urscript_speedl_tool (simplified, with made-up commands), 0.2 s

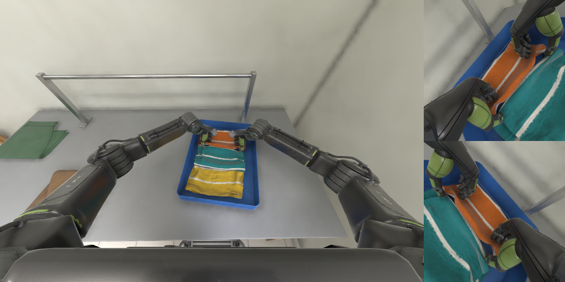R 141 619 442, -3 99 -17, -21 16 97, 33, tips 15 23 124, 21 71 125, 4 71 125, -13 71 122, -27 73 109. L -29 619 468, -2 99 -16, -47 -15 -87, 33, tips 15 -23 124, 21 -71 125, 4 -71 125, -13 -71 122, -28 -73 110. Base. Head 0 52. Camera 653, 0 79 61, 100 0 0

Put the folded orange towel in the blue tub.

right: speedl(in_tool([0.003, -0.014, -0.069, -0.09, -0.03, 0.02]), a=5)
right: rq_move(168)
right: set_thumb([0.000, 0.000, 0.000])
right: set_index([0.000, 0.000, 0.000])
right: set_middle([0.000, 0.000, 0.000])
right: set_ring([0.000, 0.000, 0.000])
right: set_little([0.000, 0.000, 0.000])
left: speedl(in_tool([0.004, 0.012, -0.065, 0.10, -0.01, 0.00]), a=5)
left: rq_move(167)
left: set_thumb([0.000, 0.000, 0.000])
left: set_index([0.000, 0.000, 0.000])
left: set_middle([0.000, 0.000, 0.000])
left: set_ring([0.000, 0.000, 0.000])
left: set_little([0.000, 0.000, 0.000])
set_base([0.000, 0.000, 0.00])
set_head([0.00, 0.00])
